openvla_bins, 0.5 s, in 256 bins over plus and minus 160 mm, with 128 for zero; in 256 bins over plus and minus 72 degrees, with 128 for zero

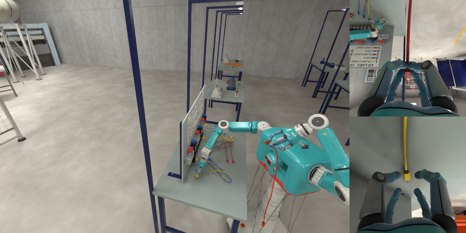R 221 490 1528, -21 90 39, -37 29 -88, 44, tips 0 -28 123, 28 0 123, 0 29 123, -28 0 123. L 487 142 858, -63 55 54, 28 82 -50, 12, tips 0 8 121, 9 0 122, 0 -17 123, -16 0 123. Base. Camera 1230, -2 -88 -48

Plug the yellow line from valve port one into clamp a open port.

126 133 133 128 124 127 89 128 128 128 128 128 128 128 128 128 128 128 128 128 128 128 128 128 128 0 128 128 128 128 128 128 128 128 128 128 128 128 129 128 128
